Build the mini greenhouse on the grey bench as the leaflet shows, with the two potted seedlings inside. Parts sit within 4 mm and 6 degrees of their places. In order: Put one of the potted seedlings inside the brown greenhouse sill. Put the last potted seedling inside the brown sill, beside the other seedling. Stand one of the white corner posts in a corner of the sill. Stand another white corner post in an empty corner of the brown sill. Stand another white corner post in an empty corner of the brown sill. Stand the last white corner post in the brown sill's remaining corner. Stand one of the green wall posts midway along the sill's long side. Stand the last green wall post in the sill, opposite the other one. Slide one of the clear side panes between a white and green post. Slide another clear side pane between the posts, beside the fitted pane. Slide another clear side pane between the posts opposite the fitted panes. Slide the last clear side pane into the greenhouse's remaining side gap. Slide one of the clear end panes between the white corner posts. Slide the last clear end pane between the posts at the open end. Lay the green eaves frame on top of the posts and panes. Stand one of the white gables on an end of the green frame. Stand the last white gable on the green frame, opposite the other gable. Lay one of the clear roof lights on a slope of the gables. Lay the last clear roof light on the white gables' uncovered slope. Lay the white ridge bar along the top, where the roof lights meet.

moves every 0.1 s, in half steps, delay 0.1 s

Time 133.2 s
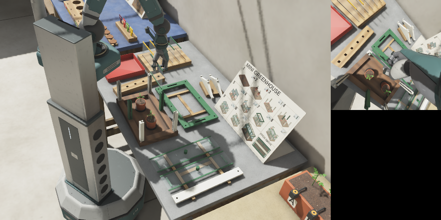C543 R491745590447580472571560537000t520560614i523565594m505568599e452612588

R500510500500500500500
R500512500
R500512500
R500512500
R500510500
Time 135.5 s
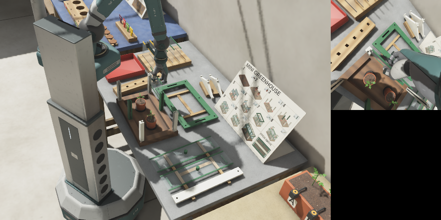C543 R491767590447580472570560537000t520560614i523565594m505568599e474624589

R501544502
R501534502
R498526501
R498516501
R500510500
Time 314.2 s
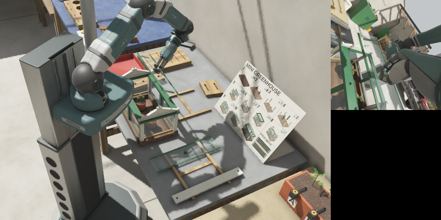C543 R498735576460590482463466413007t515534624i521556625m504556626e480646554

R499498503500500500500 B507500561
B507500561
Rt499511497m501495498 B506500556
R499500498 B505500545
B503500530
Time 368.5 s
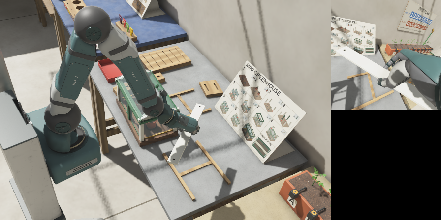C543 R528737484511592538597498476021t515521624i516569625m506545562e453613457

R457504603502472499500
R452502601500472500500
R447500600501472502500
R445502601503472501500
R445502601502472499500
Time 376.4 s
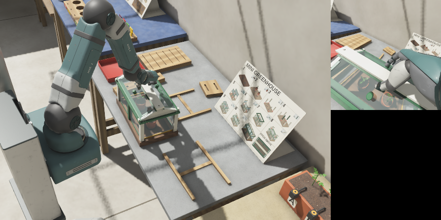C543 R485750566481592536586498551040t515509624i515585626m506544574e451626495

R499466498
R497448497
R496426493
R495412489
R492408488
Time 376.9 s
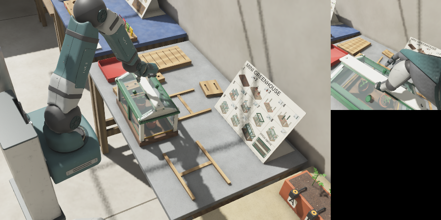C543 R484736564481591536586497551040t515509624i515585626m506544574e446619487

R493418490
R494440494
R497464497
R497484499
hold
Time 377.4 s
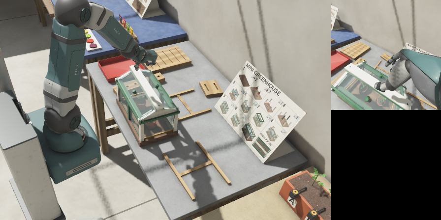C543 R483720562481591536586497551040t515509624i515585626m506544574e437612473

hold
hold
hold
hold
hold
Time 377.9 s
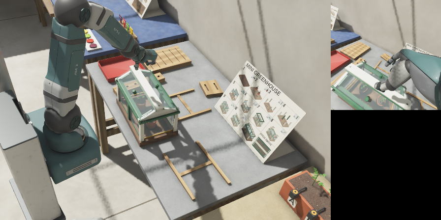C543 R483720562481592536586498551040t515509624i515585626m506544574e437611473

hold
hold
hold
hold
hold
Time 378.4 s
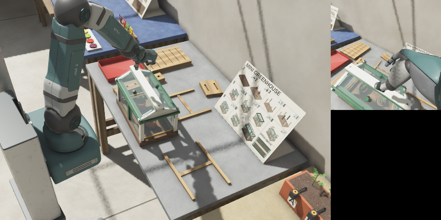C543 R483720562481592536586498551040t515509624i515585626m506544574e437611473

done
